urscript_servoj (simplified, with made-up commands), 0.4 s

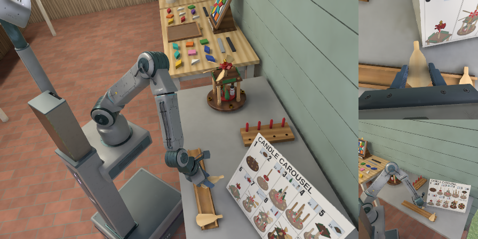R joints 61 45 -42 116 89 50 -132, 111 -517 72, 38 -31 -87, -56 -83 5, 46. Torso joints 485. Base. Camera -387 -927 1027, 51 53 -67, 62 -77 -14
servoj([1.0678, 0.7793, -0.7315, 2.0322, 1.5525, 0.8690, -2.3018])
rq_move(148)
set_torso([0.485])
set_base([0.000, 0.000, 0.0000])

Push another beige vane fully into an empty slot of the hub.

servoj([0.9019, 0.6689, -0.7148, 2.0573, 1.4456, 0.8110, -2.3855])
rq_move(171)
set_base([0.000, 0.000, 0.0004])
